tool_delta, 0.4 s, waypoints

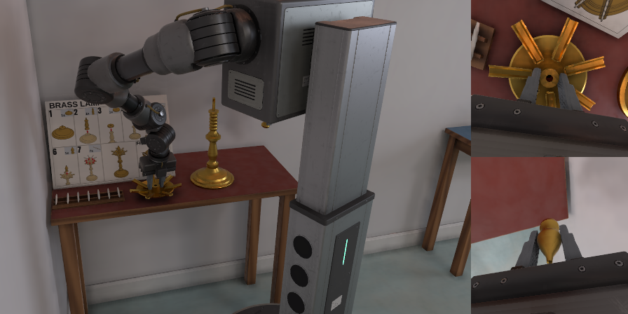R 150 631 1723, -14 95 28, -36 -31 88, 33. L -240 761 1396, -15 94 29, 89 0 46, 29. Base. Camera 1496, 2 42 91, 100 -4 0

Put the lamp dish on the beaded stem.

R499500499500500500467 L502499490500500500471 B500500500
